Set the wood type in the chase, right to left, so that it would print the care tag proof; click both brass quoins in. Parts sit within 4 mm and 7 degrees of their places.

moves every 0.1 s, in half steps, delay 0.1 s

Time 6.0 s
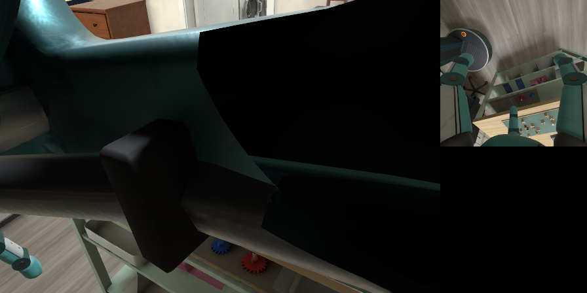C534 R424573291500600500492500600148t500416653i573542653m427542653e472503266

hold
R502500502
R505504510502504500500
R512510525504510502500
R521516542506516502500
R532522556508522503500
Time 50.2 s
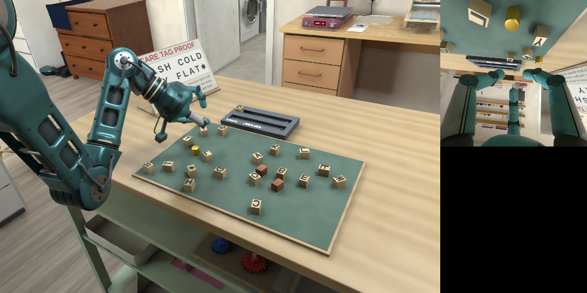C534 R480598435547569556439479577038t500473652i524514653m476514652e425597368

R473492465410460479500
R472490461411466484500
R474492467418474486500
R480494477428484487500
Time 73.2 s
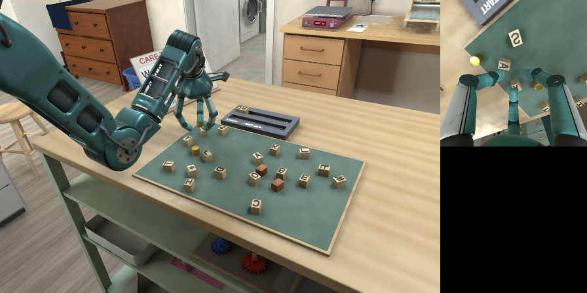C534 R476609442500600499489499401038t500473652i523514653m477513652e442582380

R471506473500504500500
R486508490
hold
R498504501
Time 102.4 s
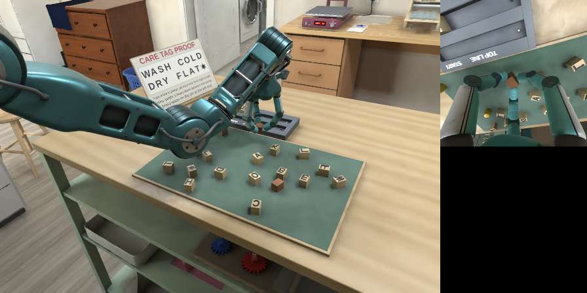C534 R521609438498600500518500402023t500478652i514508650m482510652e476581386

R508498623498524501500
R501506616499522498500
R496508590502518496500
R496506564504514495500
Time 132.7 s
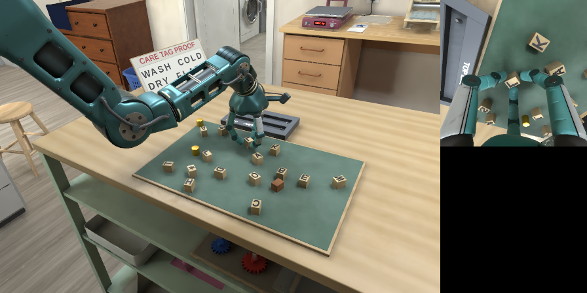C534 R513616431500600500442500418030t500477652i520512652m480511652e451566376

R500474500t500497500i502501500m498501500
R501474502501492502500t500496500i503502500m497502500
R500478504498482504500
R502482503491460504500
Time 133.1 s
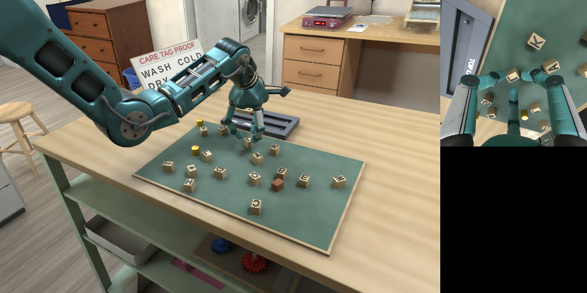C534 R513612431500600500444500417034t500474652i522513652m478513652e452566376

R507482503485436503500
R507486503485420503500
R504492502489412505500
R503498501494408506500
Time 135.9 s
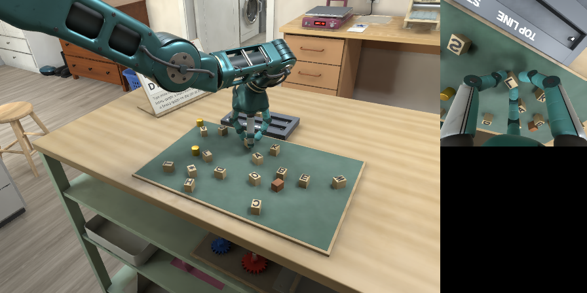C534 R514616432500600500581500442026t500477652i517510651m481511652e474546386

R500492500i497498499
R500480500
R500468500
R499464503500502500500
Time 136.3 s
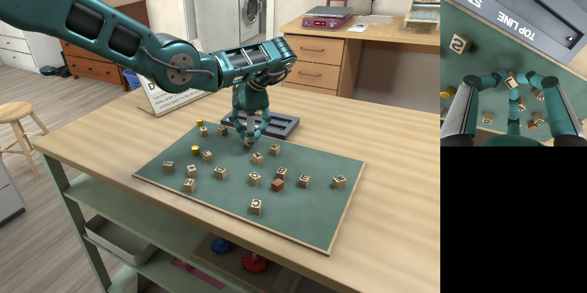C534 R514615432500600500581500442022t500478652i513507650m482510652e474546386

R505466516499512498500
R517470534498526497500
R534458564497552492500
R546442590498576489500
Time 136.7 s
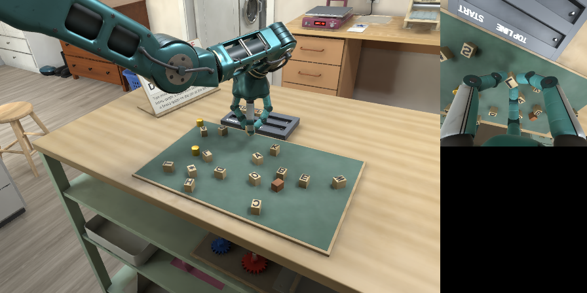C534 R515607435501600499575499434021t500478652i513507650m482510652e474545387

R548430600506588494500
R543430601514588496500
R534442583518574498500
R526456562516554499500
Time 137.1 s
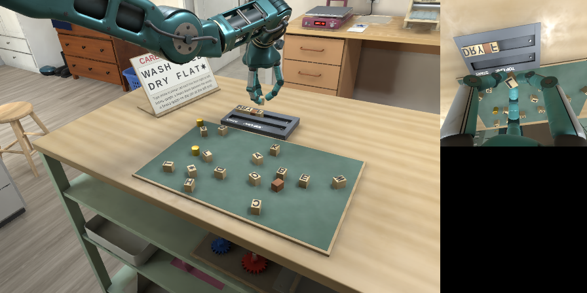C534 R525594455505600500524499403021t500478652i513507650m482510652e476535396

R517474537512532500500
R510486520508516497500
R505496508503508498500
Rm504497499
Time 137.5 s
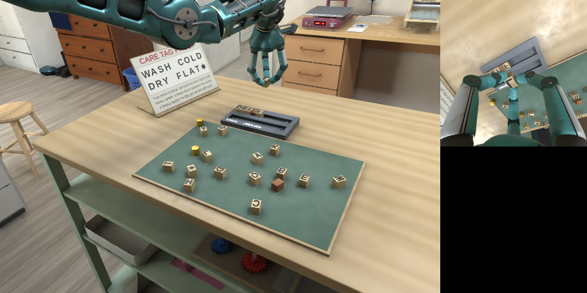C534 R529587465506600507496507400021t500478652i513507650m482510652e476531400

hold
hold
R500504500
R500514500m504496498e500514500
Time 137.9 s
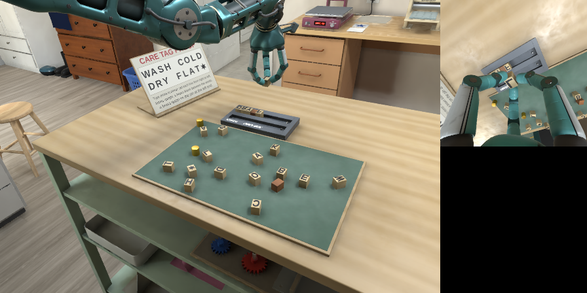C534 R529587465506600507495508400021t500478652i513507650m482510653e475531400

R500530500e500532500
R500546500m504496498e500544500
R500554500m504496498e500544500
R500550500m504496498e500542500
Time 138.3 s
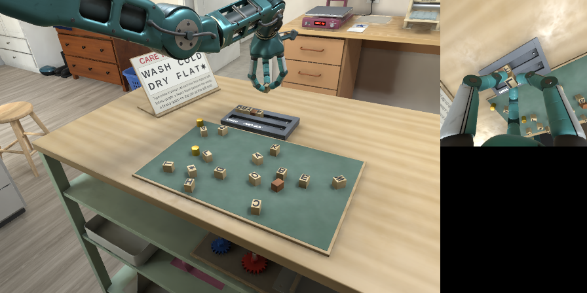C534 R529593465506600507495508400021t500478652i513507650m482510653e475537400

R500542500m504496498e500540500
R500540500m504496498e500540500
R500538500m504496498e500540500
R500538500m504496498e500542500
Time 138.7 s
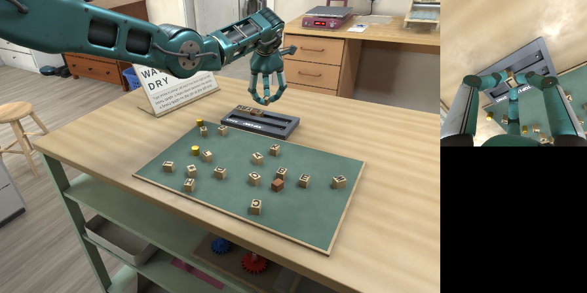C534 R529604465506600507495508400021t500478652i513507650m482510653e475546400

R500530500m504496498e500544500
R500518500m504496498e500532500
Rm504496498e500512500
Rm504496498
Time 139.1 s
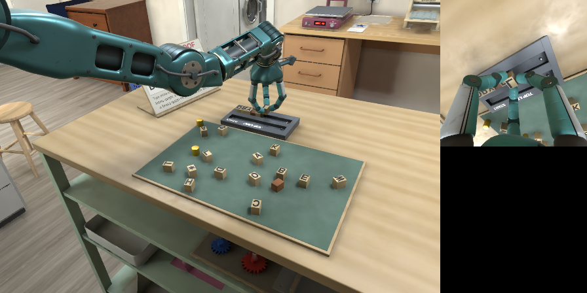C534 R529610465506600507495508400021t500478652i513507650m482510653e475555400

Rm504496498
Rm504496498
Rm504496498
R502504499m504496498
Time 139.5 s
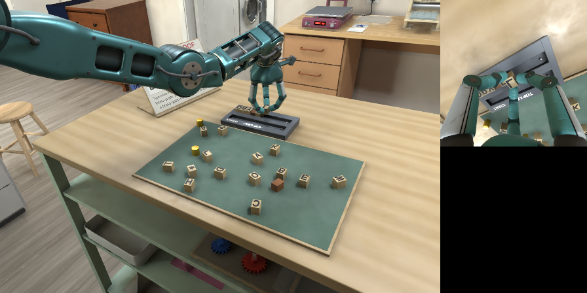C534 R529610465506600507495508400021t500478652i513507650m482510653e475554400

R502508496500502500500m504496498
R502508496500504500500m504495498
R501510497m504495498
R500512500m504495498
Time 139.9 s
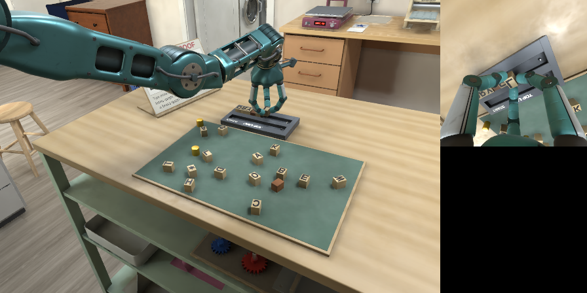C534 R530611465507600507493508401021t500478652i513507650m482510653e475555399

R500512500m504495498
R500510500m504495498
R500510500m504495498
R498510501m504495498
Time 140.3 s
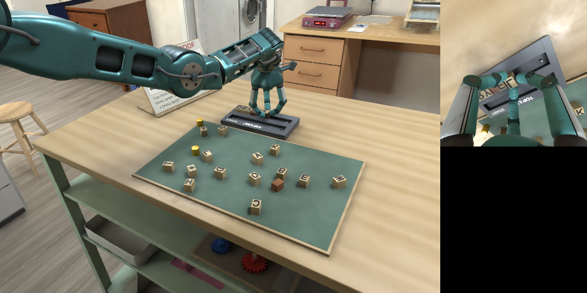C534 R530614465506600507493508401021t500478652i513507650m482510652e476555399

R495504503m504495498
R492500505m504495498
Rm504495498
Rm504495498
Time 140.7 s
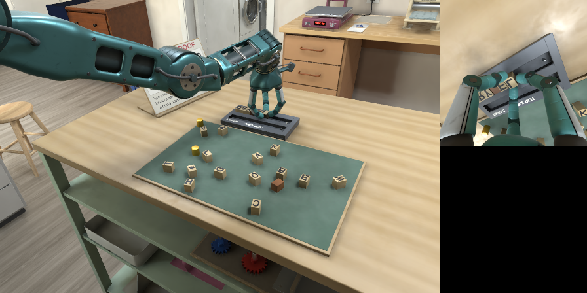C534 R529615465506600507493508401021t500478652i513507650m482510652e475555400

R500502500m504495497
Rm504495497
R500500500t500503499m503496498
Rt500501500m501498500
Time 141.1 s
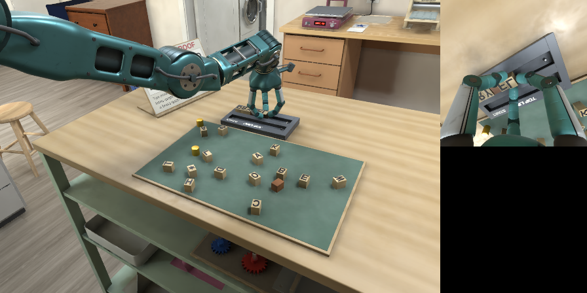C534 R529615465506600507493508400021t500478652i513507650m482510652e475555400

Rt500499500m500500501
Rt500499500i501501500m499501500
Rt500498500i502501500m498501500
Rt500498500i503502500m498501500
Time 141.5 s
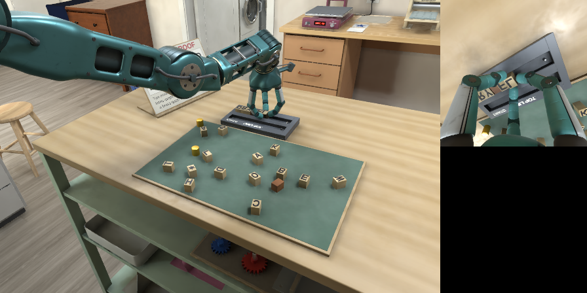C534 R529615465506600507493508401024t500476652i513507650m481511653e475555400

Rt500497499i504502500m496502500
hold
Rt500500499m496502500
Rt500501500m497502500
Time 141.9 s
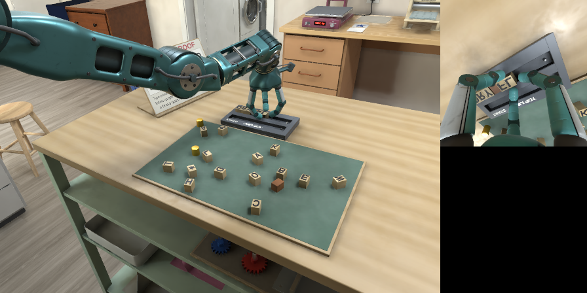C534 R529615465506600507493508401030t500473651i517510650m479512652e475555400

hold
R500496500
R500490500
R500480500t500499500i503502501
R499472498t500499501i505503502
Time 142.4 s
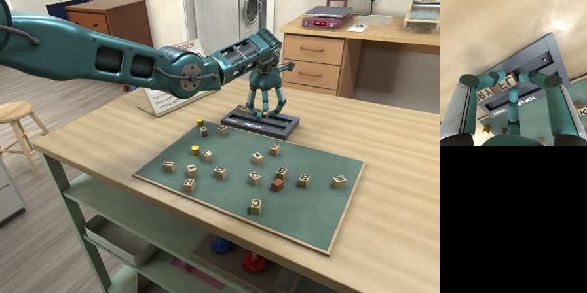C534 R529614465506600507493508401032t500475651i517510650m476514652e475555400

R488478496498496501500t500499501i505503502
R473488491498488504500t500499501
R446494487494474506500i502501501
R420494483494460506500
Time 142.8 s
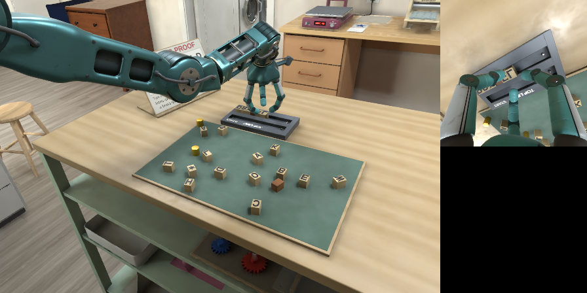C534 R526610464505600507497507400036t500473652i522513652m476514652e474558399

R397496476494452506500
R383500466493446504500
R380504458492444503500
R386506456494446502500
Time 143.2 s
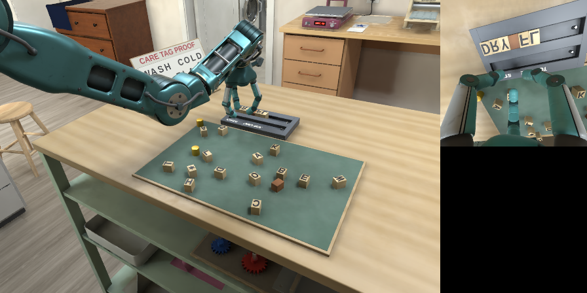C534 R505609459501600503531503405037t500473653i523513652m476514652e465570396

R407506462496454500500
R429506472496464500500
R456504483497478502500
R475504495499488503500
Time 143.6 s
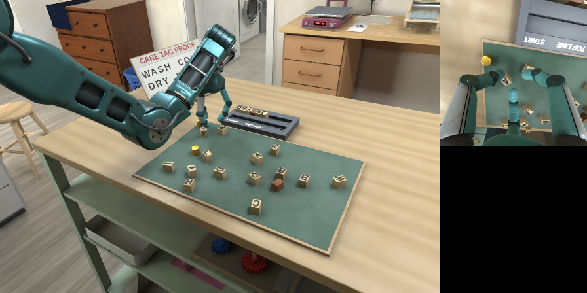C534 R485610451501600500561500421037t500473653i523513652m476514652e455580391

R489504498
R497504499
hold
hold
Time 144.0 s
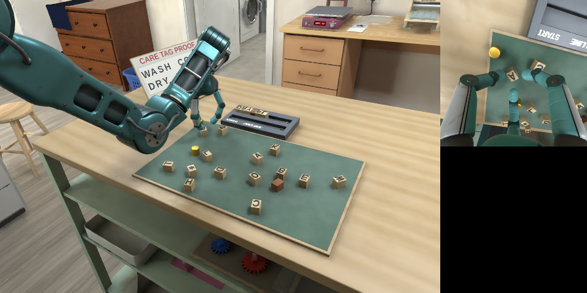C534 R481611450500600500565500424037t500473653i523513652m476514652e454581391

R500500500
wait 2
R502510499
R503518501
R503522501
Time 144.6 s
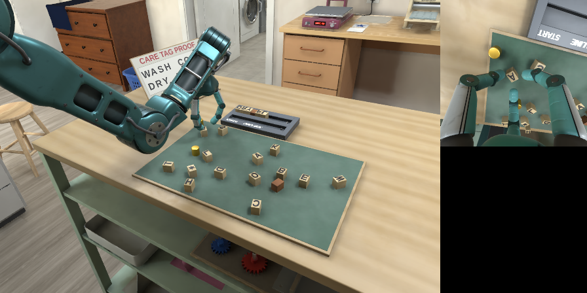C534 R482612450500600500565500424037t500473653i523513652m476514652e454581391

R500520500
R500518500
R500512500t500503500i498499500m502499500
R500506500t500509500i493496500m506496500
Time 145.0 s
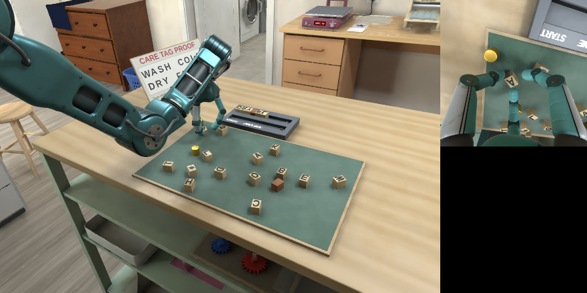C534 R482616450500600500565500424037t500473653i523513652m476514652e453582390

Rt500506500i496498500m505497500
Rt500504498i495497498m505497498
Rt500503498i495497498m505497498
Rt500505498i494497498m506497498
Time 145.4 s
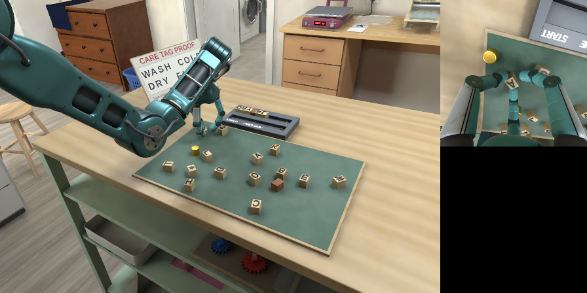C534 R482617450500600500565500424027t500479652i518510652m480512652e453582390

hold
R500490500
R500480500
R500470500
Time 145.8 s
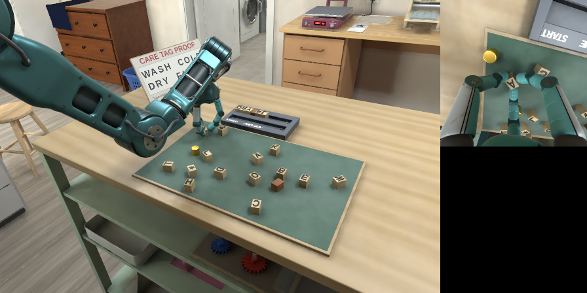C534 R482616450500600500565500424021t500480652i513507650m481511652e453582390

R503464501
R517468504500506500500
R538480511498516501500
R572486523498530501500
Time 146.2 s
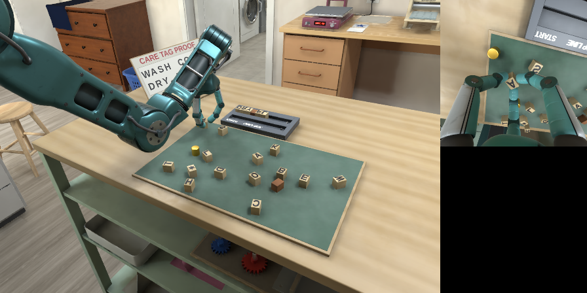C534 R483609450500600501564500423021t500480652i512507650m481511652e455580391

R604486536501544502500
R623486535503552501500
R628486532504554500500
R624484527505554497500
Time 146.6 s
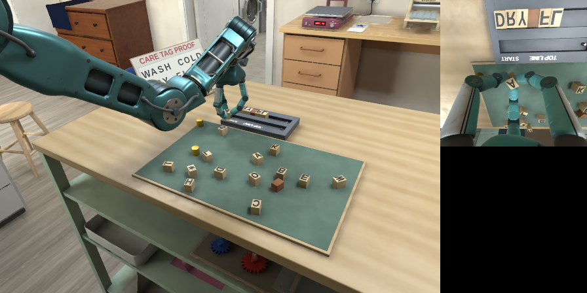C534 R503606457498600500538501408021t500480652i512507650m481511652e466569396

R616482521506550494500
R591484515506538491500
R565488513506528491500
R541494509503518493500
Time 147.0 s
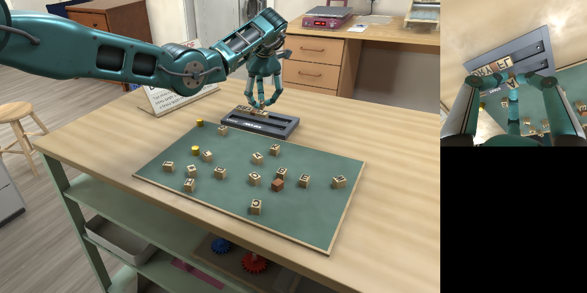C534 R527603461501600503504503400021t500480652i512507650m481511652e477553399

R523496506501510494500
R509498503
hold
R500500500502500499500
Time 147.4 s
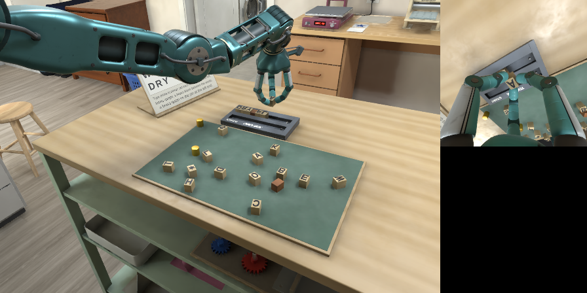C534 R533602463505600504495505400021t500480652i512507650m481511652e479548400

hold
hold
R500502500
R498510501e500508500
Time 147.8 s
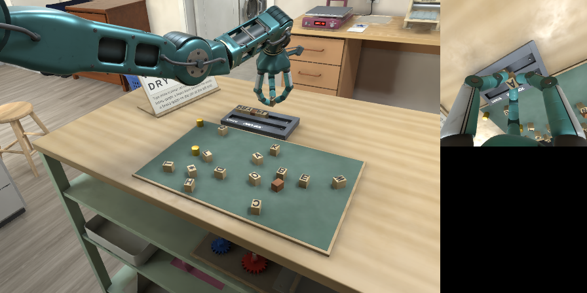C534 R533602463505600505495505400021t500480652i512507650m481511652e479549400

R498526501e500524500
R500536500e500536500
R500536500e500538500
R501524502e500526500
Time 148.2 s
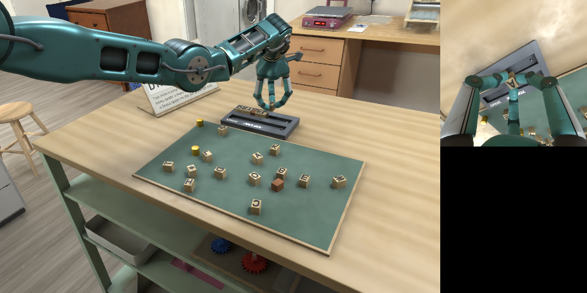C534 R533607463505600505495505400021t500480652i512507650m481511652e479553400

R500510500e501510502
hold
hold
Rt500503499m506496497
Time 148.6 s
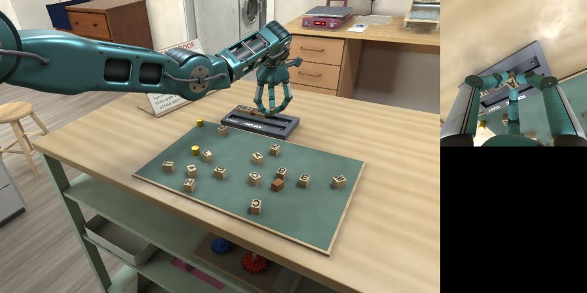C534 R533610463505600505495505400021t500480652i512507650m481511652e479556400

hold
R500502500
R501506502
R503508501
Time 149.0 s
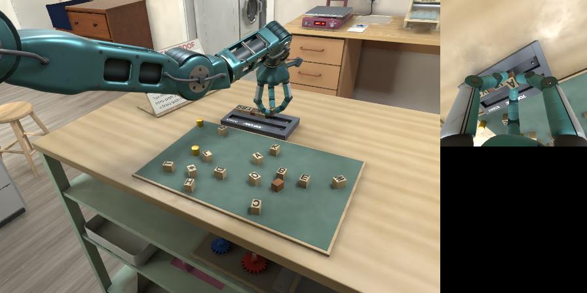C534 R533611463505600505495505400021t500479652i512507650m481511652e479556400

R503510501
R502510499
R500510500
R500512500
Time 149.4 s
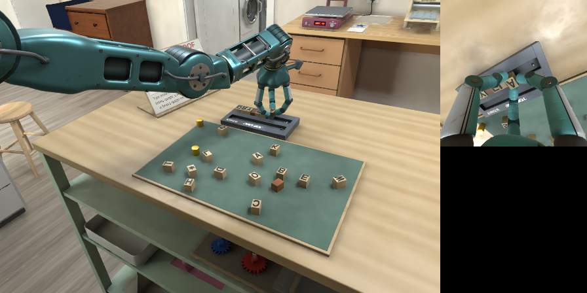C534 R534613463505600505495505400021t500479652i512507650m481511652e479556400

R500512500
R500508500
R497504502
R492502505
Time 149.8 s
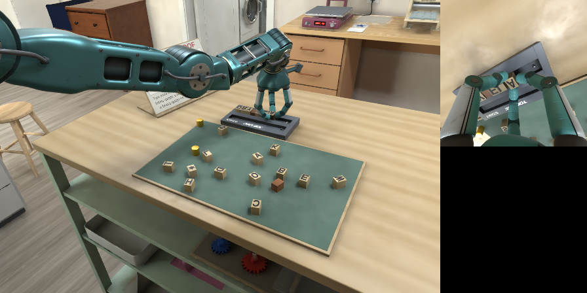C534 R534615463505600505495505400021t500479652i512507650m481511652e479555400

hold
R497500502
hold
Rm505496498
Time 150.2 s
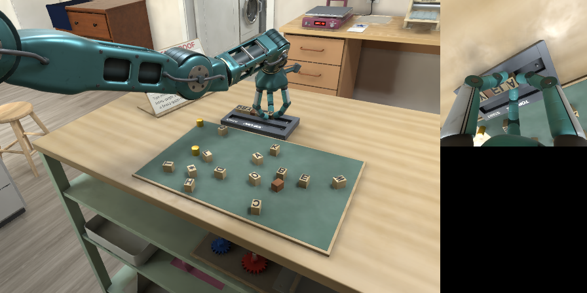C534 R533615464505600505495505400021t500479652i512507650m481511652e479556400

Rm504496498
Rt500502499m502498499
Rt500499500m499500500
Ri501501500
Rt500498500i502501500m499501500
Rt500498500i503502500m498501500
